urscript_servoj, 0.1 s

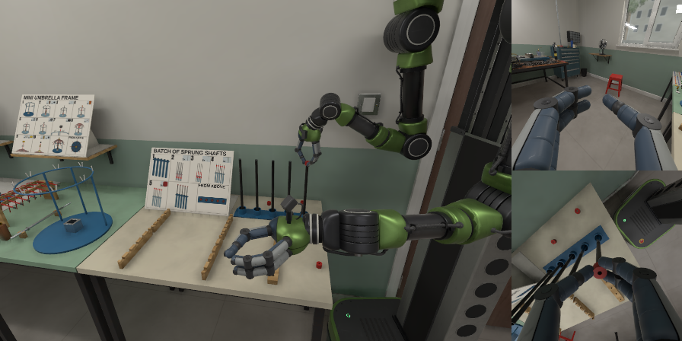R joints 0 -19 140 -24 -87 -145, 369 -263 993, 2 1 -100, -77 64 -1, 7, tips 0 -11 143, 12 11 145, -12 14 146. L joints 12 -12 109 66 -25 26, 603 332 1045, 87 49 -8, 49 -87 -3, 16, tips 0 17 146, 12 -16 147, -12 -16 146. Torso joints 699. Base. Camera 562 679 1364, 1 -92 -40, -100 -1 -2
servoj([0.0002, -0.3310, 2.4350, -0.4143, -1.5148, -2.5392]) # right
rq_move(241) # right
set_thumb([0.000, -0.011, 0.143]) # right
set_index([0.012, 0.011, 0.145]) # right
set_middle([-0.012, 0.014, 0.146]) # right
servoj([0.2122, -0.2163, 1.8937, 1.1460, -0.4417, 0.4611]) # left
rq_move(222) # left
set_thumb([0.000, 0.017, 0.146]) # left
set_index([0.012, -0.016, 0.147]) # left
set_middle([-0.012, -0.016, 0.146]) # left
set_torso([0.699])
set_base([0.000, 0.000, 0.0000])

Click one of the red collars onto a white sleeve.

servoj([-0.0015, -0.3335, 2.4319, -0.4168, -1.5095, -2.5366]) # right
rq_move(234) # right
set_thumb([0.000, -0.014, 0.143]) # right
set_index([0.012, 0.013, 0.145]) # right
set_middle([-0.012, 0.017, 0.146]) # right
set_middle([-0.012, -0.015, 0.146]) # left
set_base([0.000, 0.000, 0.0003])
